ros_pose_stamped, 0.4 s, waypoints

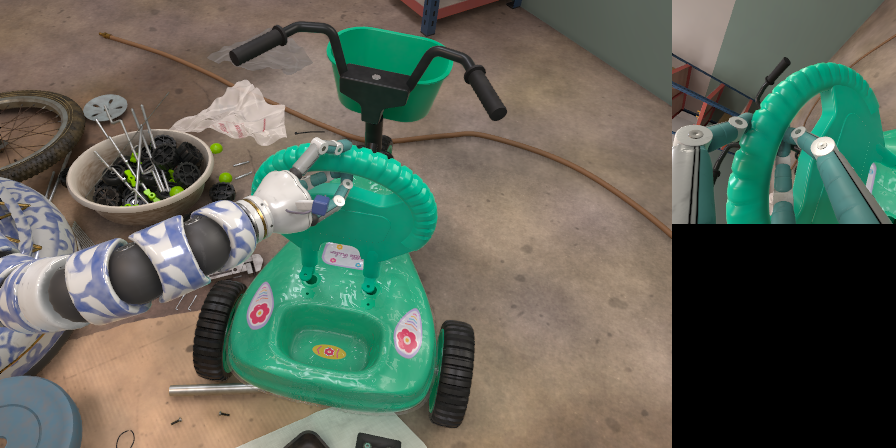R 593 -646 556, 99 5 -14, -13 -10 -99, 20, tips 0 -43 145, 4 2 147, -6 2 148. Camera 198 -1095 1136, 42 50 -76, 76 -65 1
pose: {position: {x: 0.5933, y: -0.6460, z: 0.5556}, orientation: {x: -0.572, y: 0.493, z: -0.472, w: 0.455}}
gripper: {position: 0.0195}
thumb: {thumb_x: 0.0000, thumb_y: -0.0432, thumb_z: 0.1455}
index: {index_x: 0.0036, index_y: 0.0022, index_z: 0.1470}
middle: {middle_x: -0.0056, middle_y: 0.0017, middle_z: 0.1475}

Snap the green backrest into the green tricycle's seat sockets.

pose: {position: {x: 0.5915, y: -0.6450, z: 0.5454}, orientation: {x: -0.576, y: 0.489, z: -0.477, w: 0.450}}
gripper: {position: 0.0428}
thumb: {thumb_x: 0.0000, thumb_y: -0.0089, thumb_z: 0.1339}
index: {index_x: -0.0342, index_y: -0.0198, index_z: 0.1059}
middle: {middle_x: 0.0341, middle_y: -0.0201, middle_z: 0.1059}
